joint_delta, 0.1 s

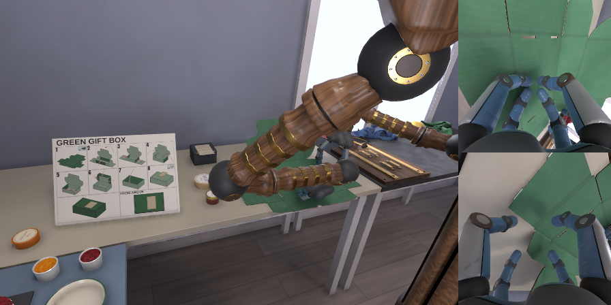R joints 59 42 -82 99 57 -93 -55, 642 -214 50, 1 29 -96, 4 96 29, 100, tips 0 -60 179, 60 0 179, 0 60 179, -60 0 179. L joints 49 46 -132 124 -13 -89 -44, 509 27 29, 71 -4 -70, 52 69 50, 22, tips 0 21 179, 20 0 179, 1 -21 179, -21 0 179. Torso joints 397. Base. Camera -239 662 632, 84 -32 -44, -34 -94 4

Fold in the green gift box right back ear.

R486490497508490502516501t500500500i500500500m500500500r500500500 L499497495489502505503525t500501500i527486508m511476508r500499499 T499 B500500500
